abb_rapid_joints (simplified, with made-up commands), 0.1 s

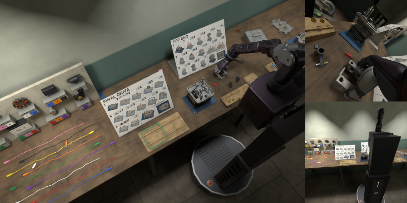R joints 64 39 -109 57 -39 47 75, 476 -198 37, 0 0 -100, -2 100 0, 66, tips 14 0 105, 17 79 105, 3 79 105, -11 79 102, -23 75 92. Torso joints 796. Base. Camera -154 648 1407, 44 -20 -88, -49 -87 -5
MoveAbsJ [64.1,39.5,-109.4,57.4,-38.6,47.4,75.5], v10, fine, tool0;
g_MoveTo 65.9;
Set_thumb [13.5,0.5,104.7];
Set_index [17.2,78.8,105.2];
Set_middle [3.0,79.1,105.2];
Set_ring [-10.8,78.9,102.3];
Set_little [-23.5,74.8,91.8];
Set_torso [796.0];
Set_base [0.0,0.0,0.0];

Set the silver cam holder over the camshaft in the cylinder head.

MoveAbsJ [70.0,43.5,-112.1,67.5,-41.3,45.2,82.1], v500, fine, tool0;
g_MoveTo 51.0;
Set_thumb [14.3,33.5,101.1];
Set_index [16.9,60.4,105.3];
Set_middle [3.4,70.4,104.9];
Set_ring [-10.4,74.2,101.8];
Set_little [-23.4,74.9,92.0];
Set_base [0.1,0.2,0.0];
